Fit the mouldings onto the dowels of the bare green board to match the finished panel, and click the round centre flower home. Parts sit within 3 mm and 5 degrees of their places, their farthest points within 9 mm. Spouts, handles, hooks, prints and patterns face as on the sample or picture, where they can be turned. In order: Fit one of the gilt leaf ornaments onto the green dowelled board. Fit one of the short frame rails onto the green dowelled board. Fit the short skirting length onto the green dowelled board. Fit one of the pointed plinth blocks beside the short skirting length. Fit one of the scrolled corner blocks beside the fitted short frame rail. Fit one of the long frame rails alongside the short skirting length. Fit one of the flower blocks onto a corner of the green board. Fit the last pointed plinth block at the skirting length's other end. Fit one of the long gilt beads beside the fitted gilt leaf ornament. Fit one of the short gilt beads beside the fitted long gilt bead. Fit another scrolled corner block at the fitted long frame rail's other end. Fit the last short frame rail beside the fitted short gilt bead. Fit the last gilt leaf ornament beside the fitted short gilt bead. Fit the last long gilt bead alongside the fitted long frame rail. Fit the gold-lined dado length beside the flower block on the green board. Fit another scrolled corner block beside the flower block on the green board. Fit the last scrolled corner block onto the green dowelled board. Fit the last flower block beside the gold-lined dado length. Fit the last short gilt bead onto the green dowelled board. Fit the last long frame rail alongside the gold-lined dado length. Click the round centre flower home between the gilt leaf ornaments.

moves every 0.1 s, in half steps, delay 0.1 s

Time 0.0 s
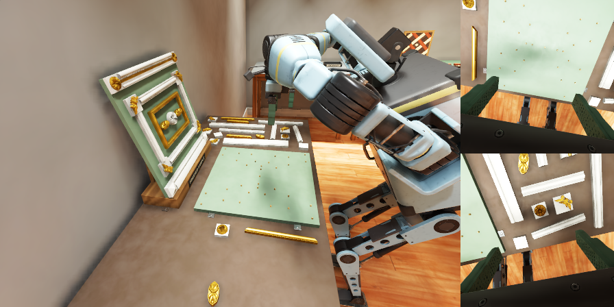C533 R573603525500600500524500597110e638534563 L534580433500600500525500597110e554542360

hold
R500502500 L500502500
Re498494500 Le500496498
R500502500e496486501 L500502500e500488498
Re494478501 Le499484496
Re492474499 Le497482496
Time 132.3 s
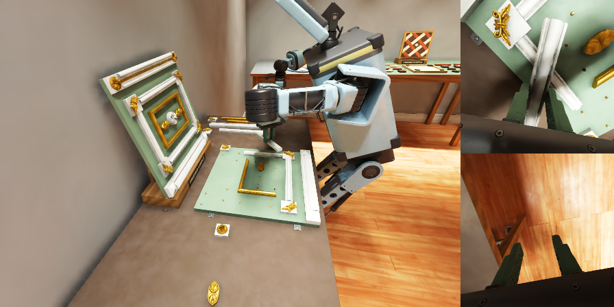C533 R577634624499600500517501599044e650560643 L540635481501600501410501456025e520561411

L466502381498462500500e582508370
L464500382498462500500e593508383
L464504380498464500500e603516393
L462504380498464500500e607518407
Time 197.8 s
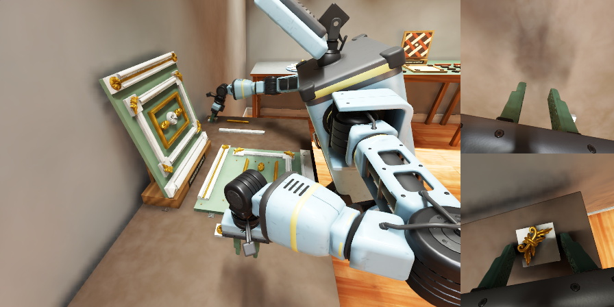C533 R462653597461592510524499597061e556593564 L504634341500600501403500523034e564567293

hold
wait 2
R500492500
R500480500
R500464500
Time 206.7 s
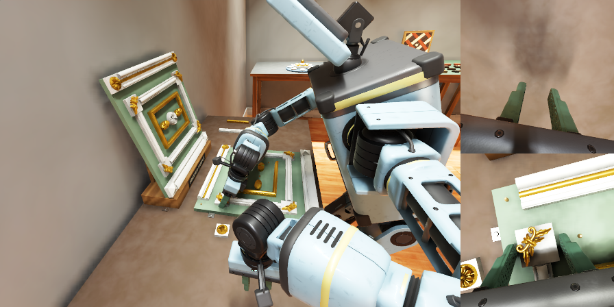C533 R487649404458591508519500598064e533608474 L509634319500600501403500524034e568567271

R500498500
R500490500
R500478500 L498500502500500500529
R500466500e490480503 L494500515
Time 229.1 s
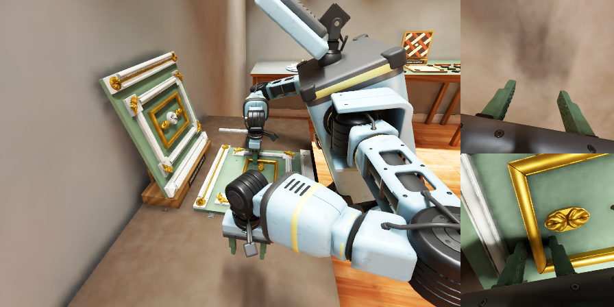C533 R524651466500600500481500402034e537595543 L505634341500600501403500523063e564566292

R498488500
R498476500
R500466500
R500460502500500500510
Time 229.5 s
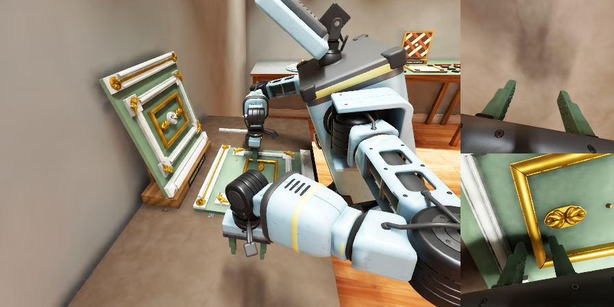C533 R523647466500600500480500402034e536593543 L505634341500600501403500523063e564566292

R498460516
R495464537
R490472564
R487478584
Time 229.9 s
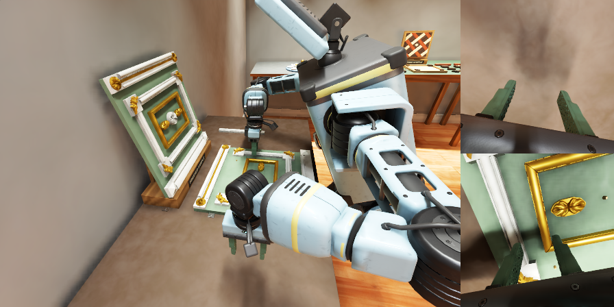C533 R522639472499600500480500402044e537589547 L505634340500600501403500523063e564566292

R486484605
R484488619
R482492625e588470573
R482496625e587470561
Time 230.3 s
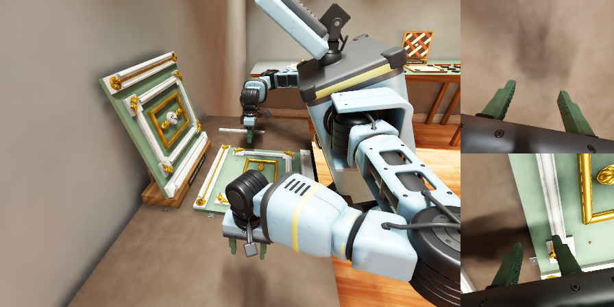C533 R519636495500600500480500402044e552584563 L505634341500600501403500523063e564566292

R482500625
R482504623
R482506625
R482508623
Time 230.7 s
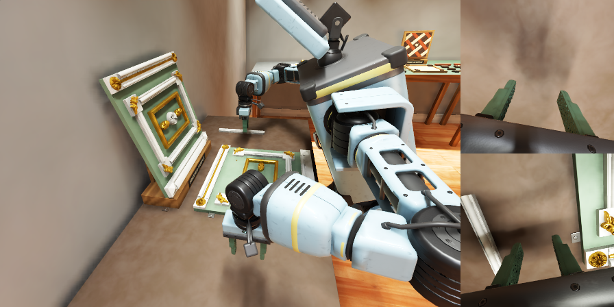C533 R514636523500600500480500402044e570578574 L505634341500600501403500523063e564566292

R483516613
R486526595500500502500
R489536570
R494540547
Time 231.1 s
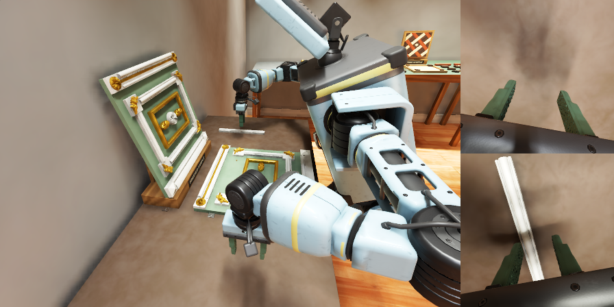C533 R511640543500600500480500402044e580577578 L505634341500600501403500523063e564566292

R497542525
R499540506e496506499
R500524498
hold
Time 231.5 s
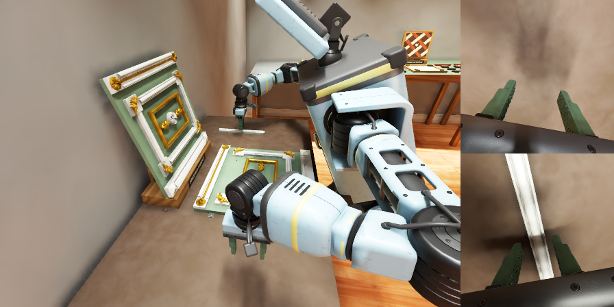C533 R510649550500600500481500402044e581579578 L505634341500600501403500523063e564566292

R498500500
hold
hold
R500504498
R500508500502502500500
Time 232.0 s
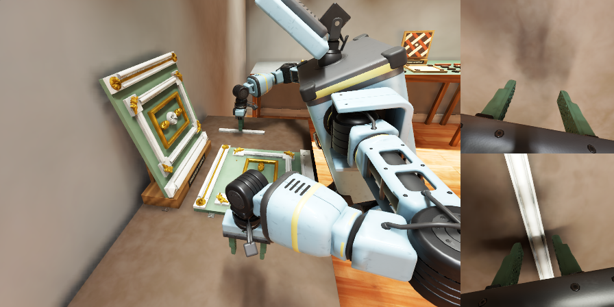C533 R510650550499600500480500402044e581579578 L505634341500600501403500523063e564566292

R500510500
R500510500500500500500
R500510500
R500512500
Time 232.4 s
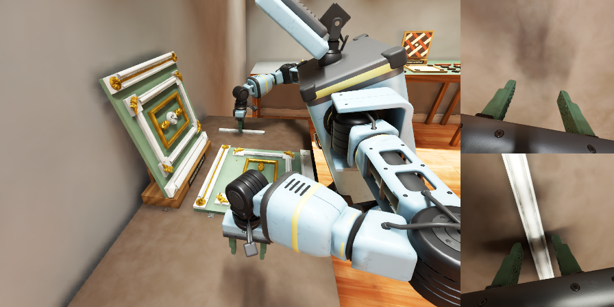C533 R510651550499600501480500402044e581580578 L505634341500600501403500523063e564566292

R500512500
R500510500
R500510500
R500510500
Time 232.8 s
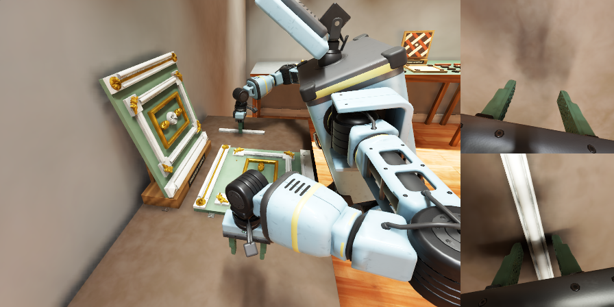C533 R510654550499600500480500402044e580581578 L505634341500600501403500523063e564566292

R500506500
hold
hold
R500500500500500500471
hold
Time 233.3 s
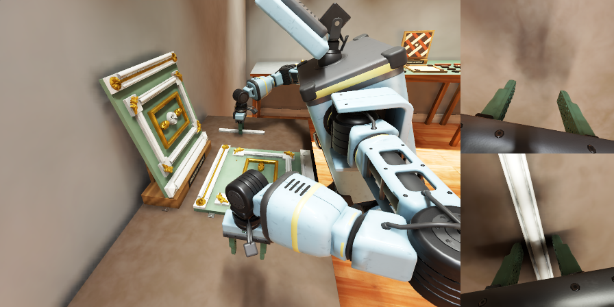C533 R510655550499600500480500402044e580582578 L505634341500600501403500523063e564566292

hold
hold
hold
hold
R500492500
